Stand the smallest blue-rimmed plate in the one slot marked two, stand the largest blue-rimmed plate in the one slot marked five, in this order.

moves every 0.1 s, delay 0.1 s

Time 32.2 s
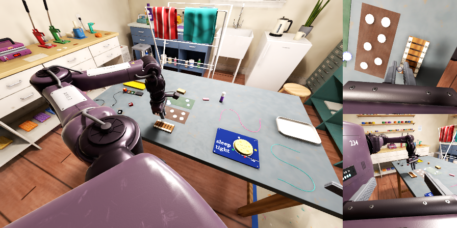C546 R568569256425507565565499576110e588579137 L489627365507600507474508404015e419550330

L493506487498508511500e516484514
L494507490499507510500e517485514
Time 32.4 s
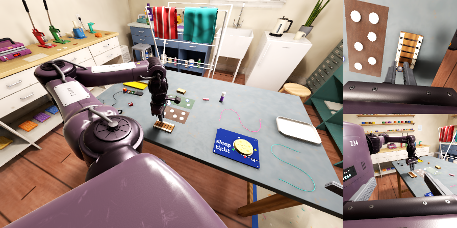C546 R568569256425507565565499576110e588579137 L488628363501600505469505405015e420549331

L495509492499506509500e515491513
L497508495499504506500e511498510
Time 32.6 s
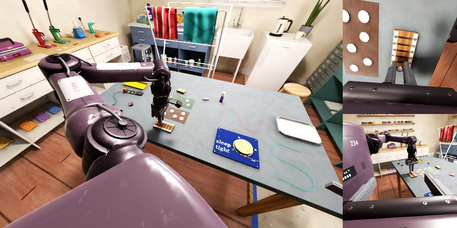C546 R568569256425507565565499576110e588579137 L487630361492600505463501407015e425544335

Le505501505
L499500499
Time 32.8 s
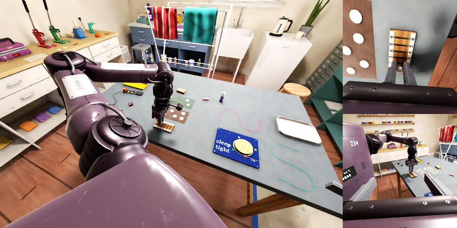C546 R568569256425507565565499576110e588579137 L486631360490599504461500408015e426544336

hold
hold
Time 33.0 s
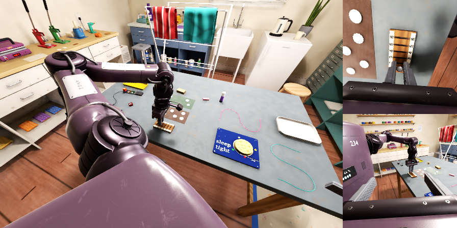C546 R568569256425507565565499576110e588579137 L486631360490599504461500408015e426544336

hold
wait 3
L500503499500501500500
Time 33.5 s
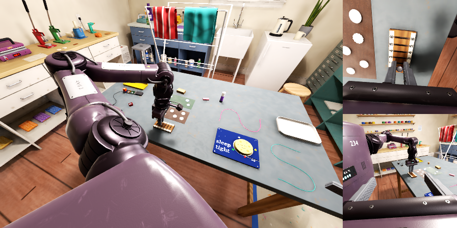C546 R568569256425507565565499576110e588579137 L486631360490599504461500408015e426544336

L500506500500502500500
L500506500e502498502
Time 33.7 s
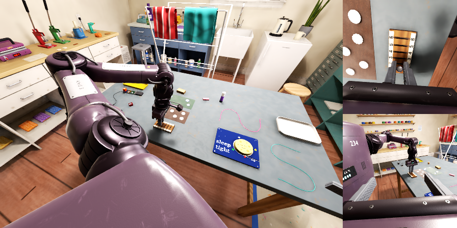C546 R568569256425507565565499576110e588579137 L486633360490599504460500408015e426544337

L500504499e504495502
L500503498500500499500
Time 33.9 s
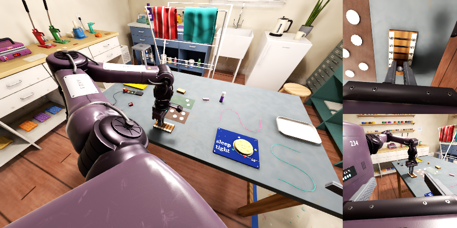C546 R568569256425507565565499576110e588579137 L486634360490599504460500408015e427544337

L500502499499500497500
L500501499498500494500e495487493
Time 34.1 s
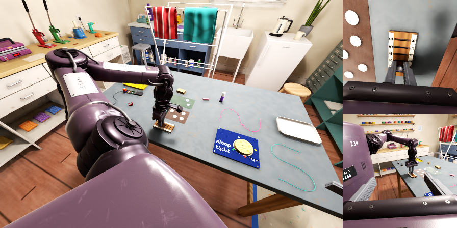C546 R568568256425507565565499576110e588579137 L486635360492600503460500408015e426542336

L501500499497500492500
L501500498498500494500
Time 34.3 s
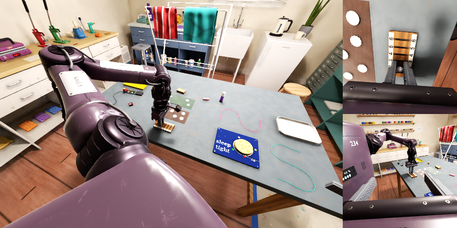C546 R568568256425507565565499576110e588579137 L487635360498600501460500408015e425538334

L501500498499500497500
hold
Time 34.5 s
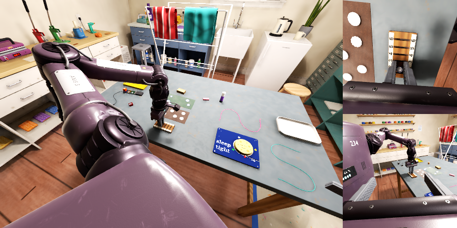C546 R568569256425507565565499576110e588579137 L487635360500600500460500408015e425537333

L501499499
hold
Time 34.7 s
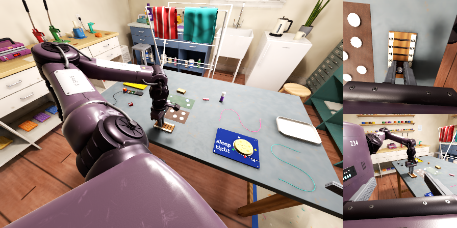C546 R568569256425507565565499576110e588579137 L487635360500600500460500408015e424537333

hold
hold
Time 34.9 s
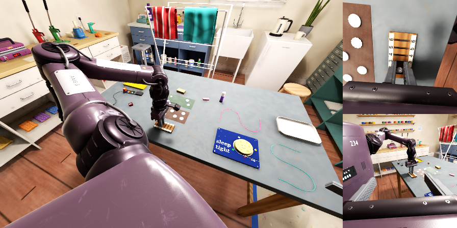C546 R568569256425507565565499576110e588579137 L487635360500600500460500408015e424538333

L500496498
L499493499500500501500
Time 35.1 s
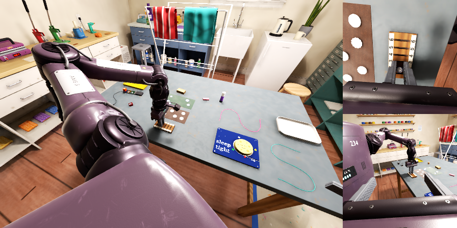C546 R568569256425507565565499576110e588579137 L487635360500600500460500408015e424537333

L498492500502500506500e508503508
L497492500504500509500e512506512
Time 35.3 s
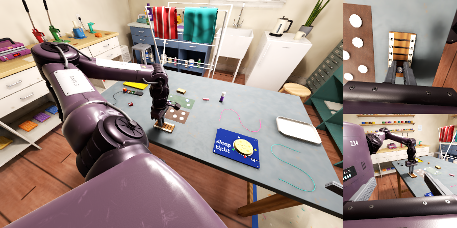C546 R568569256425507565565499576110e588579137 L487633360498600500460500408015e424537333

L498495499503500507500e508506509
hold
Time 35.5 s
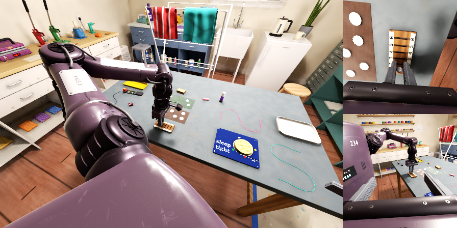C546 R568569256425507565565499576110e588579137 L487632360492600503460500408015e427538336

hold
hold
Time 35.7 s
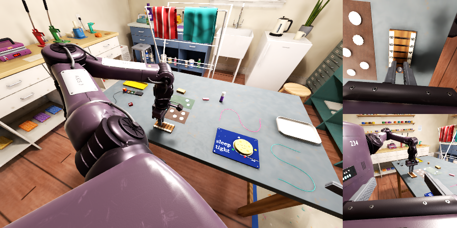C546 R568569256425507565565499576110e588579137 L487632360490599504460500408015e427539336

L499496500498499494500e495485491
L498492501496499487500e488469478
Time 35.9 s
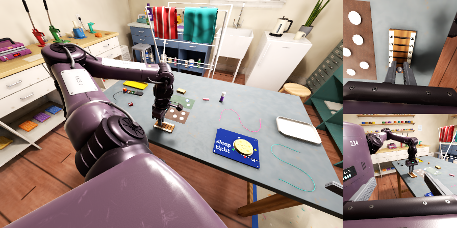C546 R568569256425507565565499576110e588579137 L487631360494600502460500408015e426536334

L496491502495499484500
L495493503494499482500
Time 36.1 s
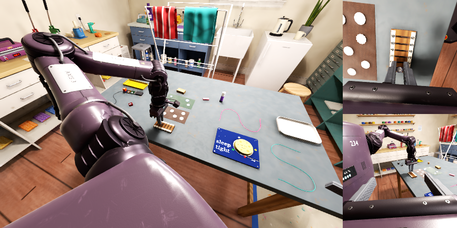C546 R568569256425507565565499576110e588579137 L486630361502600500461501408015e425532331

L494495505493498482500
L493497507493498482500
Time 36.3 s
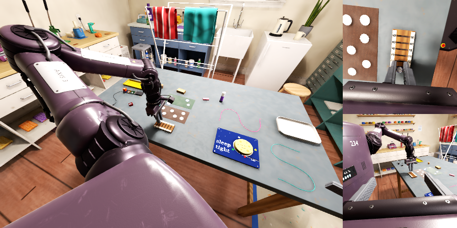C546 R568568256425507565565499576110e588579137 L485628362519598493463501407015e420526324

L493499508494499481500
L492500508494499481500
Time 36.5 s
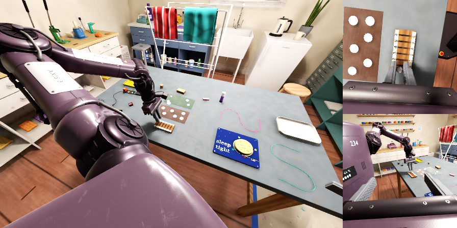C546 R568569256425507565565499576110e588579137 L484628364529595490463501407015e419526322

L491501507494498482500
L490502508494498482500
